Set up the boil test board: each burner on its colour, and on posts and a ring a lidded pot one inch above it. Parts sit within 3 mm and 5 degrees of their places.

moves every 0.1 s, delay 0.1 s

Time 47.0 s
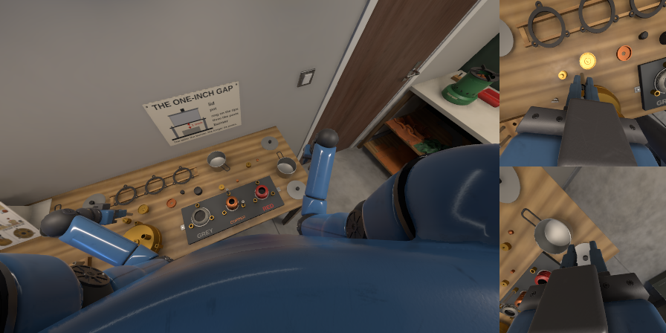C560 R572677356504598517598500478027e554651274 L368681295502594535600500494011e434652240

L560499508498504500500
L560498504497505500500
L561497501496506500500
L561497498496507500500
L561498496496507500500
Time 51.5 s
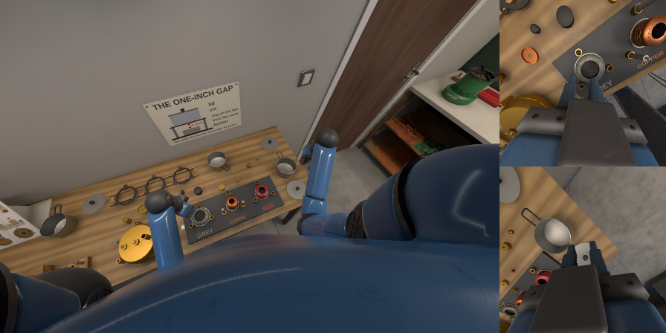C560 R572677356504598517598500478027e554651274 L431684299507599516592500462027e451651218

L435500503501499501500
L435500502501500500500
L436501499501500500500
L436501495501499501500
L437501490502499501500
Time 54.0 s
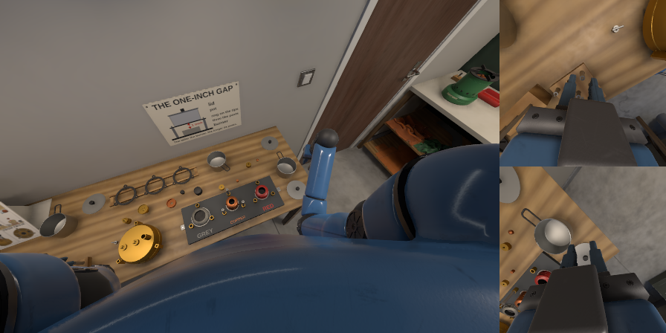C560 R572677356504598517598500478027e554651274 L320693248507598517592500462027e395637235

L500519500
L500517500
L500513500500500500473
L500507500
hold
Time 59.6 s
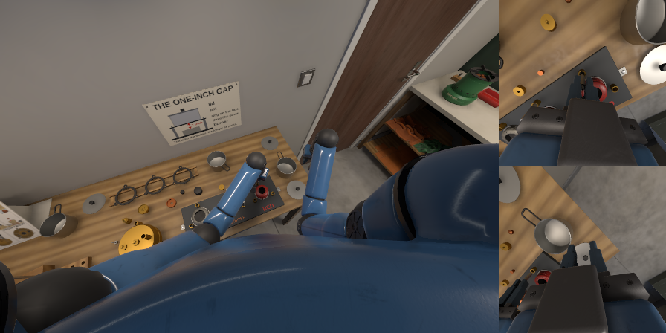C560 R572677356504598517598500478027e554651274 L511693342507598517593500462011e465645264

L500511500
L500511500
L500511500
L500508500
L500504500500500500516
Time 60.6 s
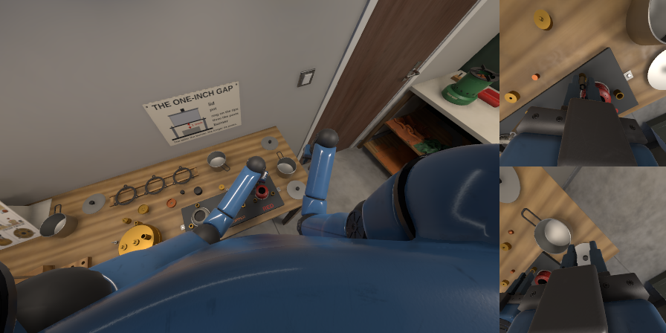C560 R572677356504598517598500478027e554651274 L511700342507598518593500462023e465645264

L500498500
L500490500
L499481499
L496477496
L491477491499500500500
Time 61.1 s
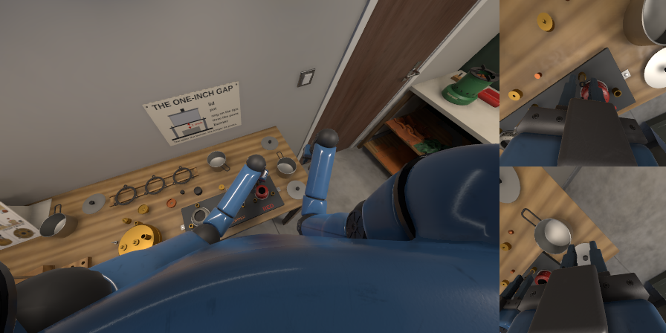C560 R572677356504598517598500478027e554651274 L511696342507598518593500462027e465645264

L479479482498500501500
L465481474498500501500
L453482472498499501500
L446485473499498500500
L442488477500498500500
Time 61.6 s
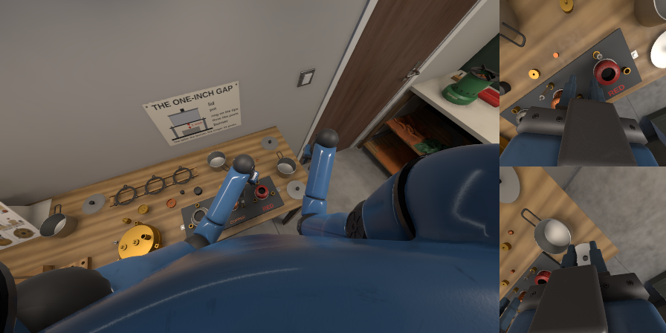C560 R572677356504598517598500478027e554651274 L496685332506599516593500462027e457649255

L439490480500498500500
L439492484501498500500
L439495486502498500500
L438496487502498500500
L437497488502498500500
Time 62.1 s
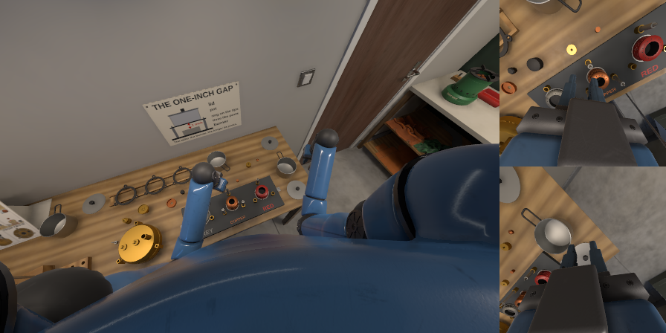C560 R572677356504598517598500478027e554651274 L464679322507598518594500466027e446652238

L436498489503497500500
L436499490503497500500
L437499491503498500500
L437500491503498500500
L436500489503497500500
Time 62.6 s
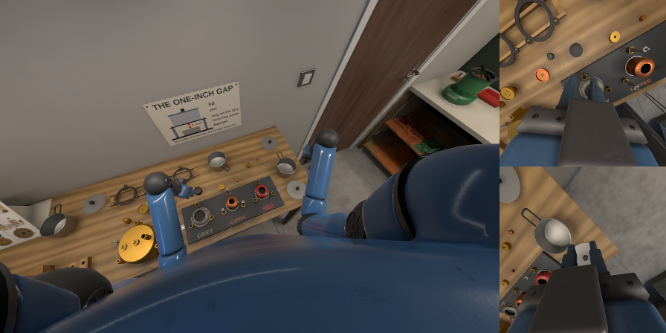C560 R572677356504598517598500478027e554651274 L430678316508597524595499469027e446653232

L437501487503497500500
L437501484503498500500
L438502481502499500500
L439502478501499500500
L440503475501499501500
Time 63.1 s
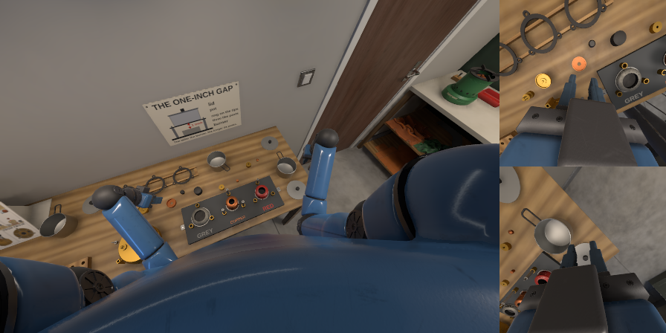C560 R572677356504598517598500478027e554651274 L395678307509595529596499473027e442652237

L442503472
L444504468500500500500
L446505464
L449506461499501501500
L452506457498502502500
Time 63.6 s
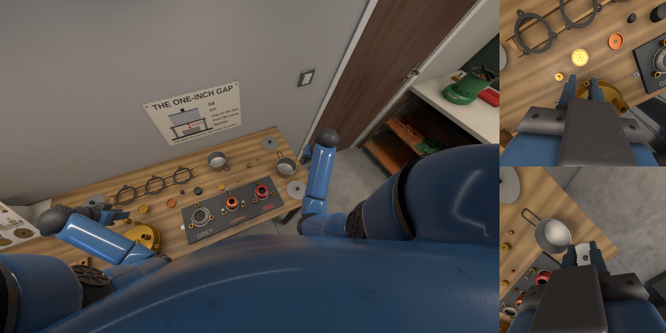C560 R572677356504598517598500478027e554651274 L365680291509595531596499473027e428650242

L455507453497502501500
L460508449497502501500
L462509447497503502500
L464509445496503502500
L465509444496503502500
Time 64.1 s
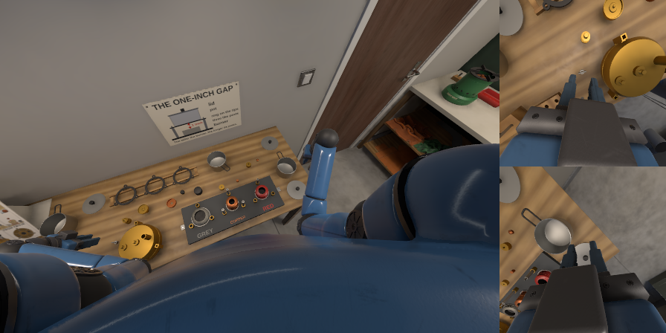C560 R572677356504598517598500478027e555651274 L341684265509596527595500468027e413646238

L466510445496503502500
L466511445496503501500
L470511447496502501500
L474511451497502502500
L482510463
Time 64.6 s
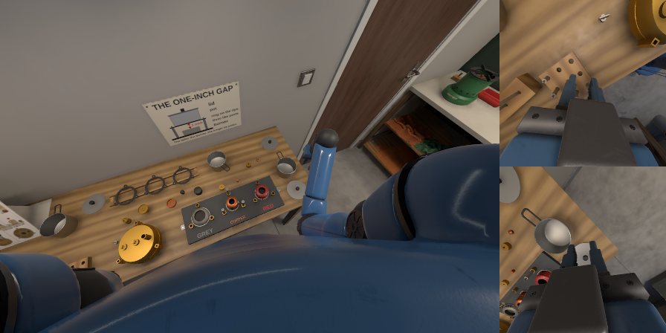C560 R572677356504598517598500478027e555651274 L324689236508598520593500463027e398639230

L490507476498501501500
L496504488
hold
hold
L500499500
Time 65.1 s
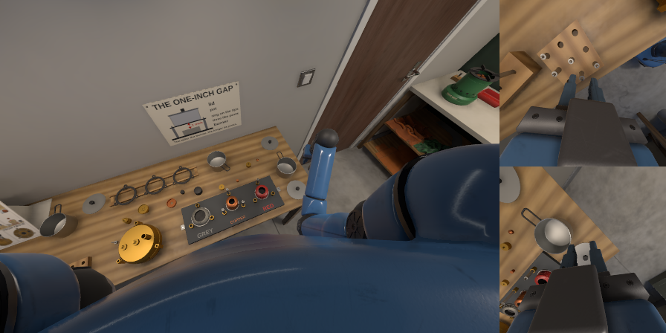C560 R572677356504598517598500478027e554651274 L318693224508598518592500461027e393635226

L500501500
L500511500
L500520500
L500523501
L500521501500500500473
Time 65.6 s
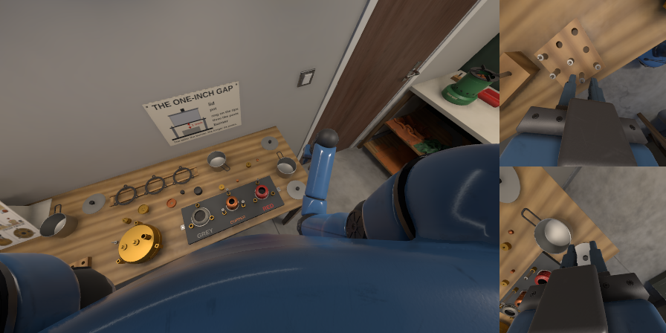C560 R572677356504598517598500478027e554651274 L318697224507598518592500461027e393635226

L501513500
hold
hold
hold
hold
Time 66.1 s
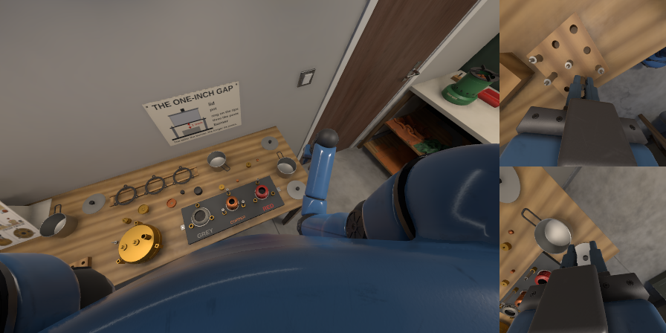C560 R572677356504598517598500478027e555651274 L319703224507598518592500461011e393635226

L500498500
L500489500
L500479502501499500500
L505469510505497498500
L511462521509494496500
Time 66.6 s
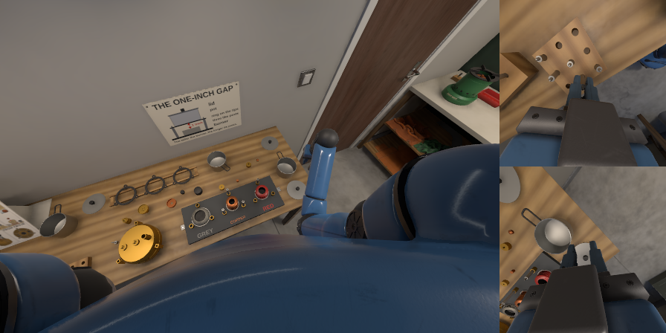C560 R572677356504598517598500478027e555651274 L319697225507598519593500463011e394636226

L518464536510489497500
L524470548509484497500
L527477555507481498500
L528483557505481499500
L530487556504482499500
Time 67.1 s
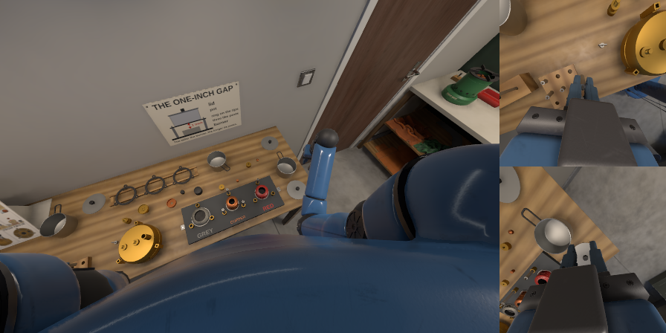C560 R572677356504598517598500478027e555651274 L330680248503594535599501489011e404642231

L533489554504484499500
L538491550504488499500
L543492546503492500500
L548492541503496500500
L552492537
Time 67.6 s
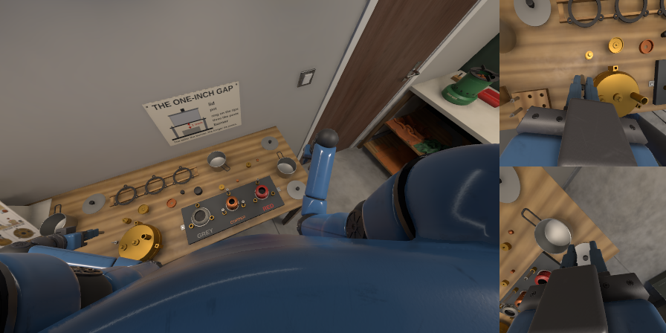C560 R572677356504598517598500478027e555651274 L351675276495592539599501512011e424650238

L555493535502502500500
L556493532501505500500
L557494529501507499500
L559494527501508499500
L560494525501510499500
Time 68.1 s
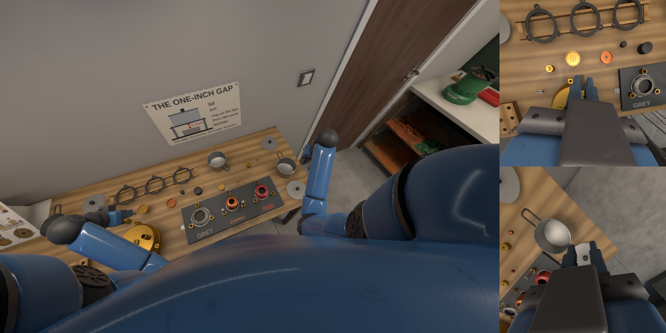C560 R572677356504598517598500478027e554651274 L381671293497591541600500505011e443653235

L561495523501512499500
L562495521501513499500
L562495520501513500500
L563497519500513500500
L563498517500513499500
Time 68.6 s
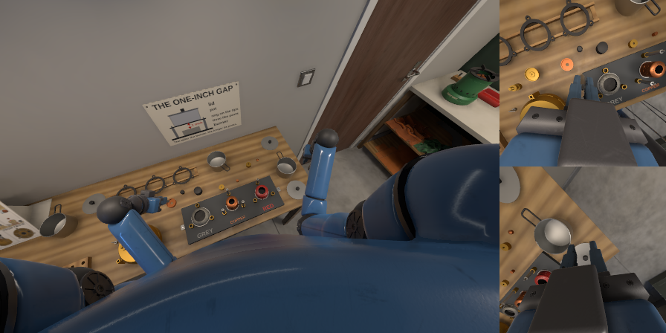C560 R572677356504598517598500478027e554651274 L414668306506591541599501483011e453652225

L563499516499513499500
L563502516499513500500
L563504515499513500500
L564507513498512500500
L564510511497511501500
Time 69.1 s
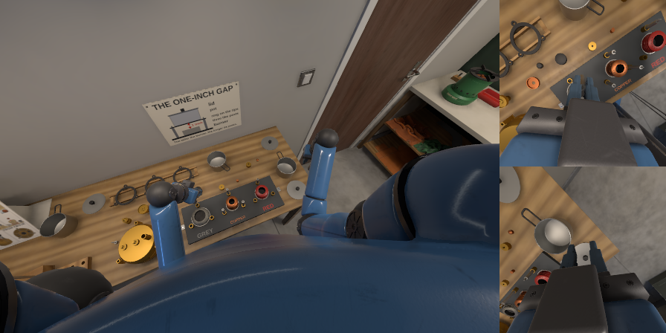C560 R572677356504598517598500478027e555651274 L449669314515592537592501461011e447652221

L563512510497511501500
L562516508496510501500
L561520506495509502500
L560523503495507503500
L558526501494506503500
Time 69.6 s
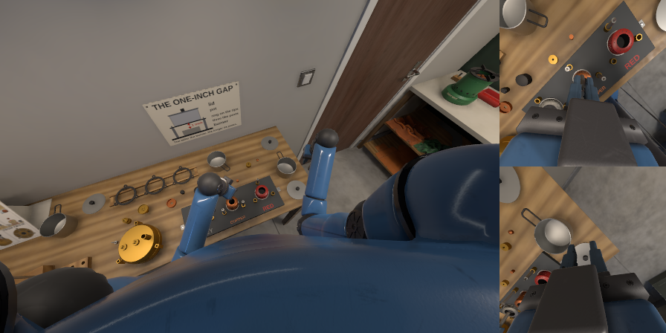C560 R572677356504598517598500478027e554651274 L483678318517595526584501445011e445653233

L553528499494505503500
L545528497495504504500
L533523496496503503500
L521516497497502502500
L510508498
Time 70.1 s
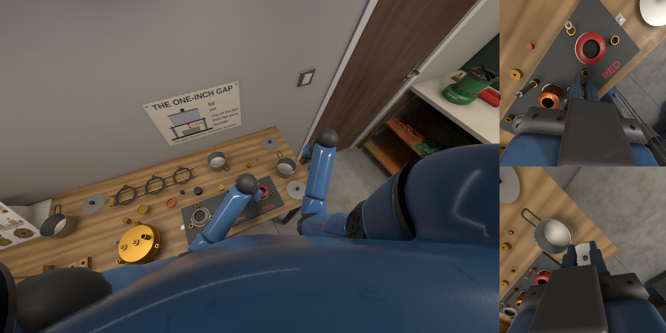C560 R572677356504598517598500478027e554651274 L506691317512598516579501439011e453652244

hold
hold
L500503500
L500506501500500499500
L500509500
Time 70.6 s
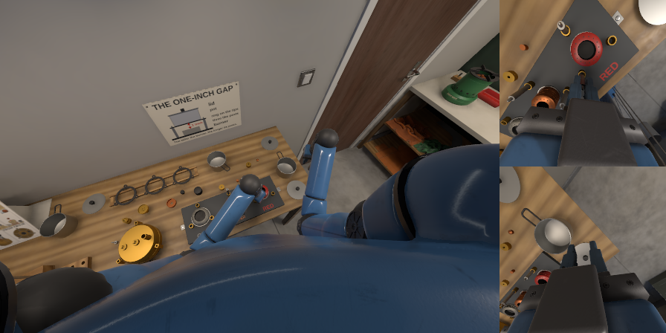C560 R572677356504598517598500478027e555651274 L508694317512598516579500439011e454651245

L500511500
L500512500
L500511500
L500508500
L500504500500500500516
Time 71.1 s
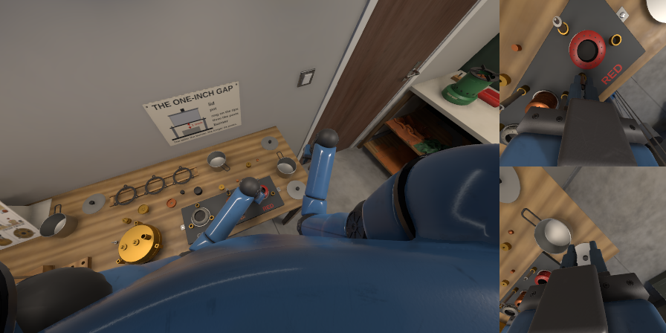C560 R572677356504598517598500478027e554651274 L508700317512598515579500439011e454652245

hold
hold
hold
hold
hold
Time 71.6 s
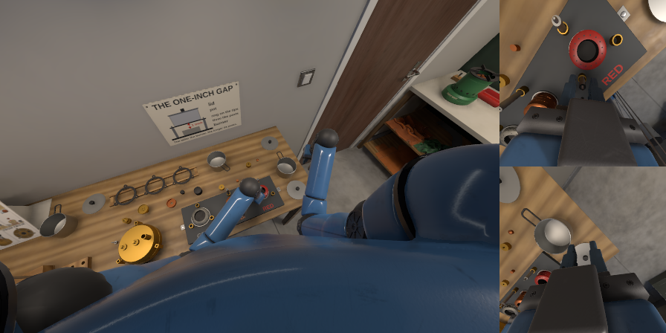C560 R572677356504598517598500478027e554651274 L508700317512598515579500439027e453652244

L500498499
L500490499
L499481500
L495475499500499500500
L488473497
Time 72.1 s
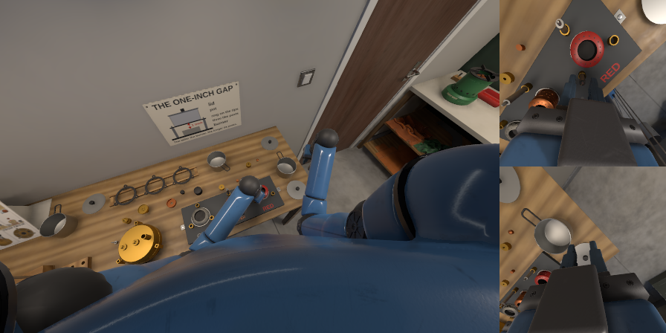C560 R572677356504598517598500478027e554651274 L508695317512598516579500439027e454652245

L472473494500497500500
L456475491500495500500
L446479488501493499500
L441484486501493499500
L439488486501493500500
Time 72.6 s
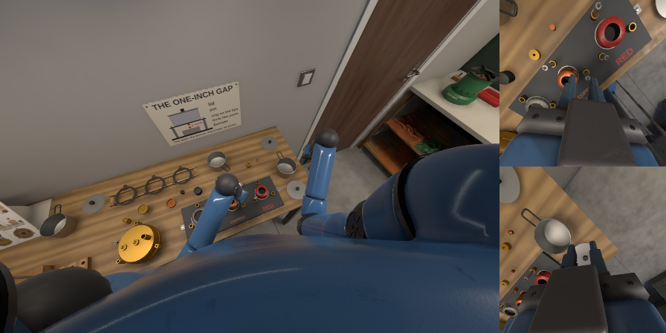C560 R572677356504598517598500478027e554651274 L487681313512598518584499446027e447652237

L438492486501492500500
L438495487502492500500
L437496487502492500500
L437497486502492500500
L437499486502492500500
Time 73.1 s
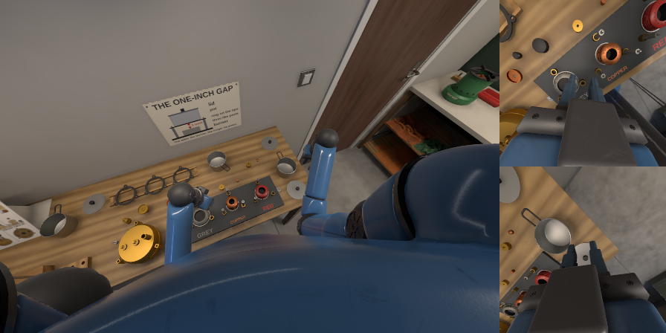C560 R572677356504598517598500478027e554651274 L453677305511597522591499459027e445651220

L437500487502492501500
L437501487501492501500
L437502485501492501500
L437502485501492500500
L437502484501492500500
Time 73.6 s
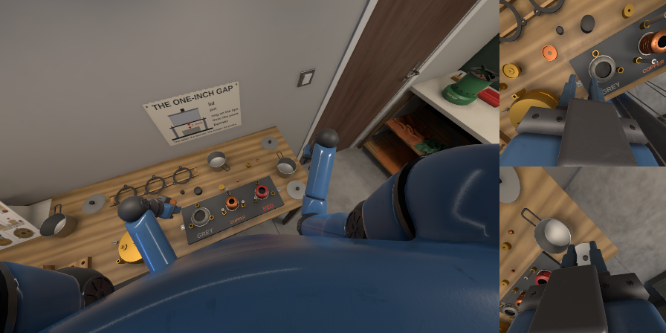C560 R572677356504598517598500478027e554651274 L418677297509596527596499472027e454651219

L437502482501492501500
L437502480501492501500
L437501479501493501500
L438501477501493501500
L440502476501493501500
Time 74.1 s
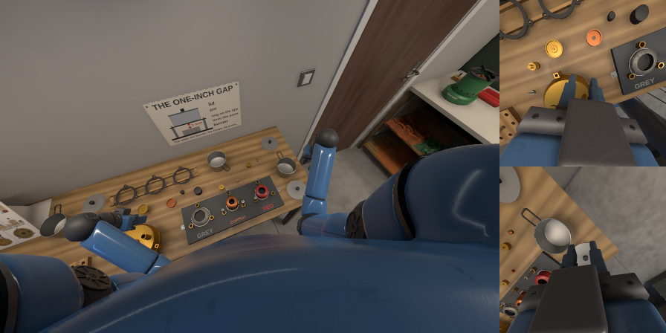C560 R572677356504598517598500478027e554651274 L385678287505595531599499486027e448653232

L441502473500494501500
L442502470499494500500
L444502466499494500500
L446502462499495501500
L448503459499495501500
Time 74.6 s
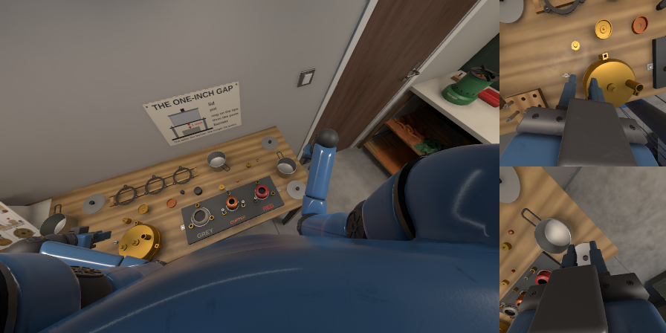C560 R572677356504598517598500478027e555651274 L354679270502595531600499497027e428651237

L451505457498496501500
L452507457498496501500
L451509458499495501500
L451512458499495500500
L451515460499495500500
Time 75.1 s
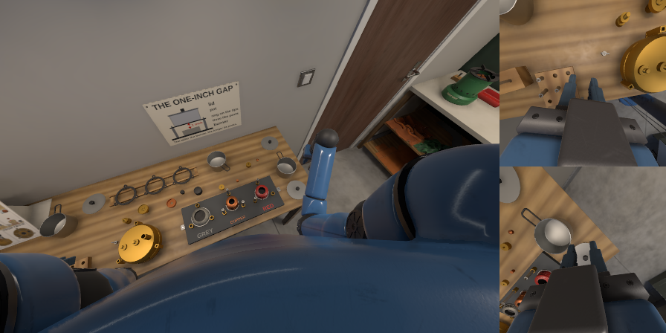C560 R572677356504598517598500478027e554651274 L327682247499595530600500505027e408644233

L454518464499495501500
L459519468499496501500
L469515477499497501500
L480510485499497501500
L490505493
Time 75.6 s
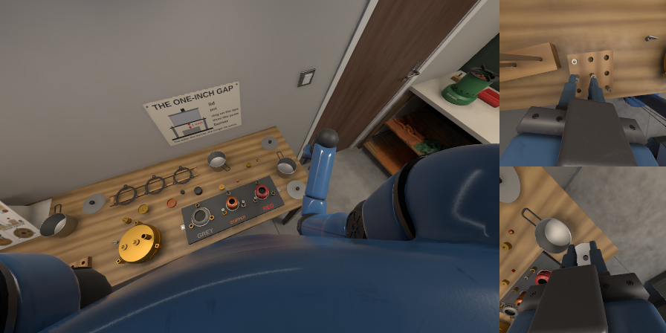C560 R573677356504598517598500478027e555651274 L306691231497596529599500512027e388631226

L497501498
hold
hold
L500511501
L500522501
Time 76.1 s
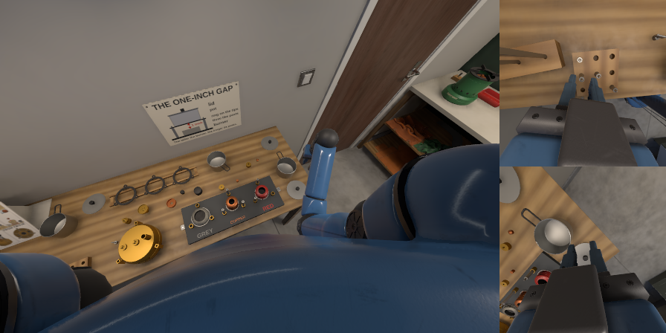C560 R572677356504598517598500478027e554651274 L304692230496596529599500513027e385629225

L500525501501500499500
L500521500501500500473
L500512499
hold
hold
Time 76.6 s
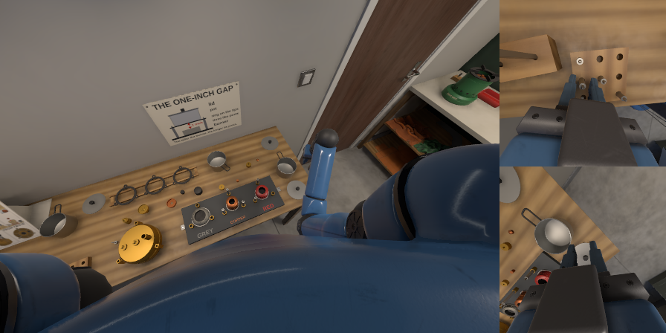C560 R572677356504598517598500478027e555651274 L304703230496595530599500513027e384627224

hold
L500500500
L500498500
L500490500
L501480501
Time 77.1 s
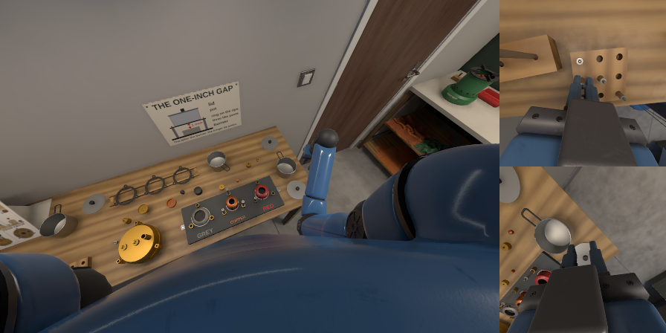C560 R572677356504598517598500478027e555651274 L305702230496595530599500513011e384627224

L506469507498501500500
L514462514497502499500
L525463525498503499500
L534468534499504499500
L540476540500504499500
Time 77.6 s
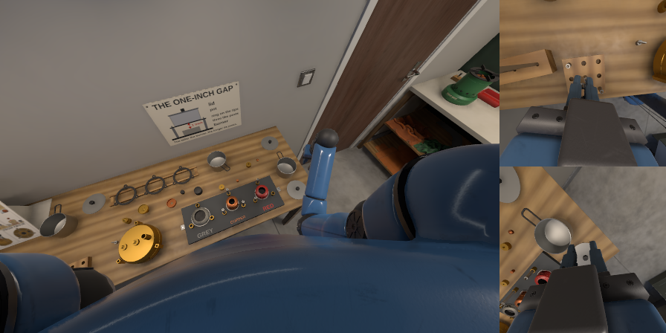C560 R572677356504598517598500478027e555651274 L312685238497596526600500510011e392635229

L542482542501504499500
L544487543501504500500
L545491544502505500500
L545494544502505499500
L545495544502504499500
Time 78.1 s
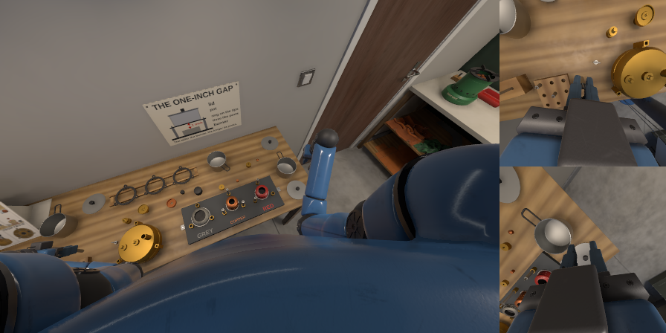C560 R572677356504598517598500478027e555651274 L336676261499596527600501502011e410645237

L545497544503504499500
L545498544503505499500
L546499543503505499500
L547499542503505500500
L548498541503506500500
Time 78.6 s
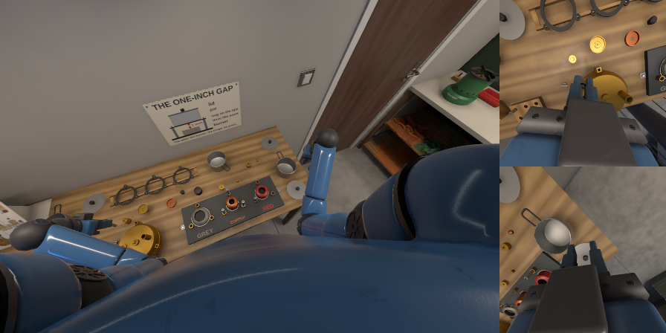C560 R572677356504598517598500478027e555651274 L361675285502595531600500494011e426650240

L550498539502506499500
L552498537502507499500
L553498535503508499500
L554497532503508499500
L556497528502509499500
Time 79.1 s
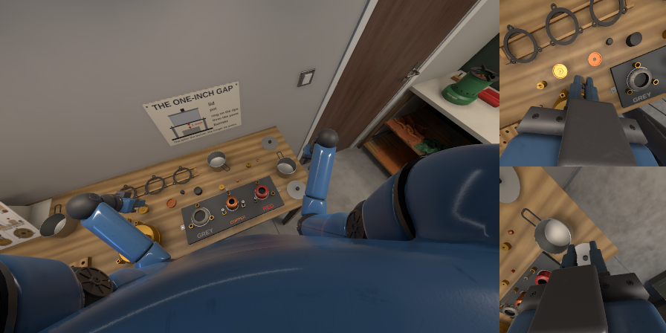C560 R572677356504598517598500478027e554651274 L388674305506594534598500481011e439652239

L558496525502510499500
L559495522502510499500
L561495517502511498500
L562495513502513498500
L563494509502513499500
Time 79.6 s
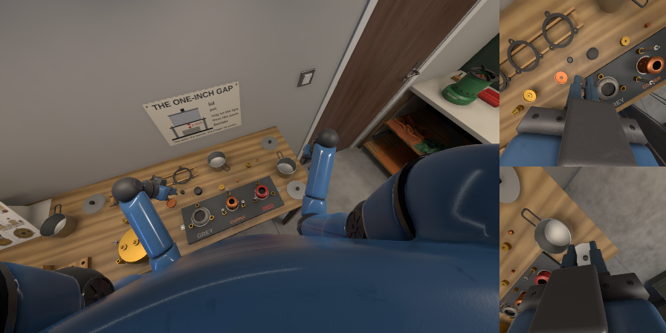C560 R572677356504598517598500478027e554651274 L420671317513593534593500463011e445653234

L563493505501514499500
L564494500501515499500
L564495497501515499500
L563497497500515499500
L563499498499515499500
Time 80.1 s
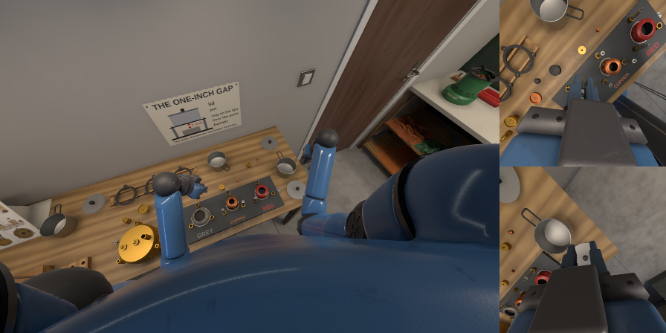C560 R572677356504598517598500478027e554651274 L455668318522592531580501440011e446652229

L564503499499514499500
L564507501500514499500
L563511503499513500500
L561514505499513501500
L560518506499512501500
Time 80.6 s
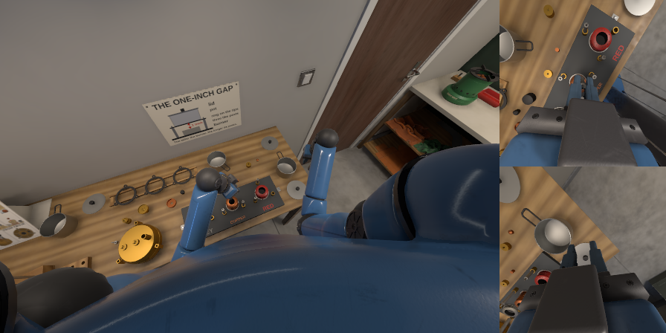C560 R572677356504598517598500478027e555651274 L489672318528593523562501422011e446653236

L559521508498512501500
L557524510498511501500
L554526511499510502500
L549527511499509502500
L543526511499508502500
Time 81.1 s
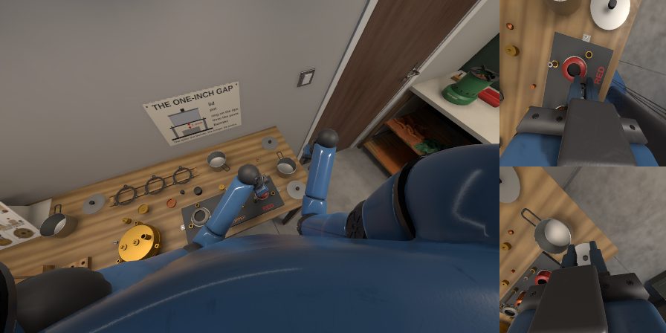C560 R572677356504598517598500478027e554651274 L519684323528595514545500411011e457650250

L532520509499506502500
L520513506
L510507503500501500500
hold
hold
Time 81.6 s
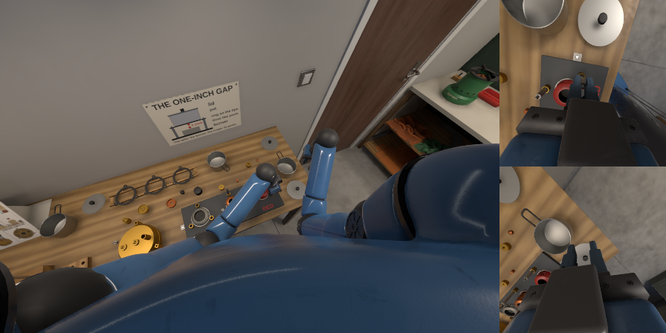C560 R572677356504598517598500478027e554651274 L532692326527596511538500408011e466647258

hold
L500503500
L500507501
L500510500
L500511500
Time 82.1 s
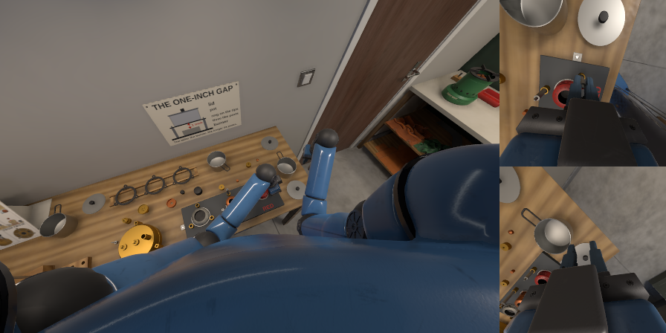C560 R572677356504598517598500478027e554651274 L532695327527596511538500408011e466647258

L500512499
L499511500
L499508500
L500505500500500500517
hold
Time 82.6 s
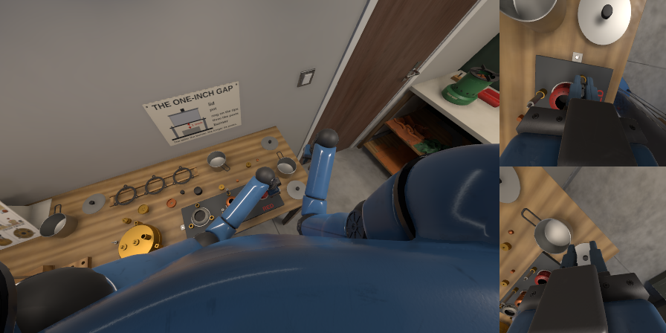C560 R572677356504598517598500478027e554651274 L532700327527596511538500408011e465647258

hold
hold
hold
hold
L500498499
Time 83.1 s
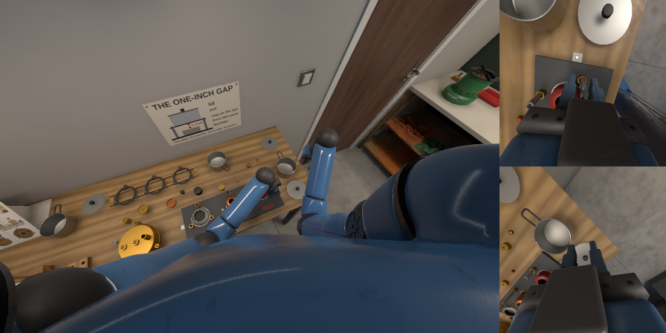C560 R572677356504598517598500478027e554651274 L532701327527596511538500408028e465647258

L500490499
R498500500 L499481499
R490501501500499500500 L496478499500499499500
R479503502500498500500 L491480498500496499500
R463505505500497500500 L478484495501491500500
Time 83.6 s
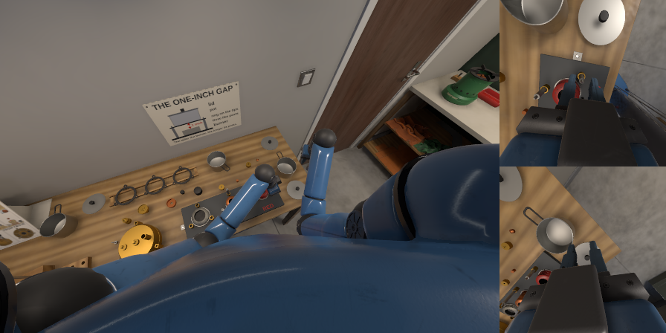C560 R569678356504598517598500479027e554651274 L530693326527595512540500408028e465647258

R449507506500495500500 L464487491501487499500
R440507506500494500500 L452487487501483497500
R437506507500495500500 L445486485503480496500
R436505507500495500500 L443487484505479495500
R436505507500494501500 L443487484506479494500
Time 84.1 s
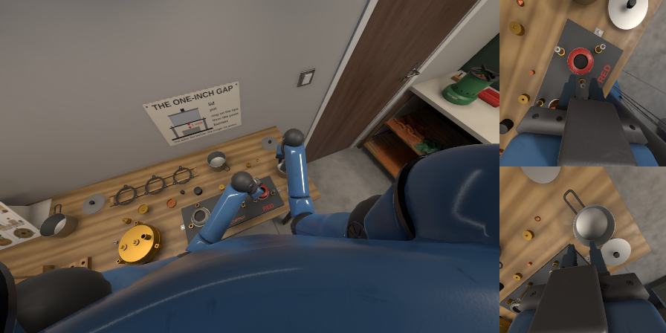C560 R540681360503598517599499488027e549651275 L507685320527593524565500424028e452652244

R437506507500494501500 L443487484506477495500
R437506507499494501500 L443488484505475496500
R436506507499493501500 L448489485505477497500
R436506507500492501500 L455490486505480498500
R436507506500492501500 L466493490503485499500
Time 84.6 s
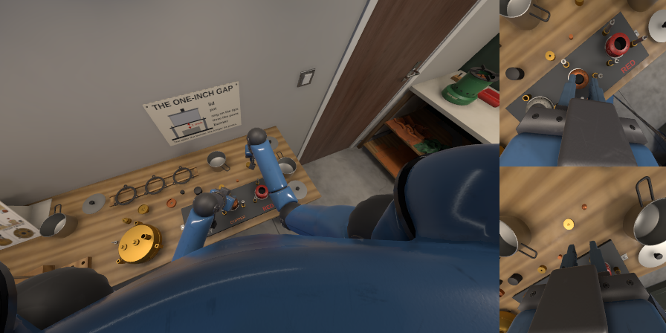C560 R504685363501599516600499500027e539648283 L477678311520588543591500458028e439651217

R436507506500492501500 L478495493502491500500
R437507507501492501500 L490498497501496501500
R437507508501492501500
R441507508500493501500
R446506507501494501500 L500500500
